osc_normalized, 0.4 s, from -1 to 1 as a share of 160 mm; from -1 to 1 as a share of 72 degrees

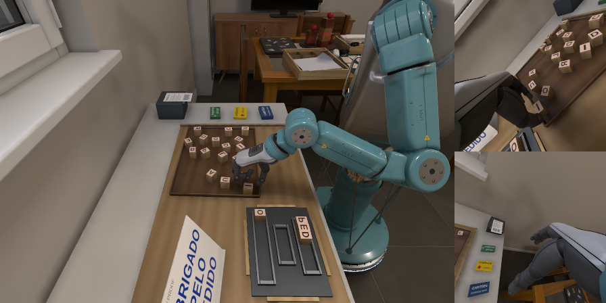R 477 74 448, 0 0 -100, 100 0 0, 96, tips 15 -12 123, 21 106 124, 4 106 125. L 285 497 64, 0 0 -100, -92 -40 0, 25, tips 15 -19 124, 15 -75 126, 7 -44 74. Base. Camera 83 921 555, 42 -65 -64, -84 -54 -1

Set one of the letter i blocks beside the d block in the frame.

[0.000, 0.000, 0.000, 0.000, 0.000, 0.000, -1.00, 0.000, 0.000, 0.000, 0.000, 0.000, 0.000, 0.000, 0.000, 0.000, 0.002, -0.006, -0.049, 0.000, 0.001, -0.007, 0.63, -0.001, -0.031, 0.000, 0.000, 0.039, 0.000, 0.000, 0.000, 0.000, 0.000, 0.000, 0.000]
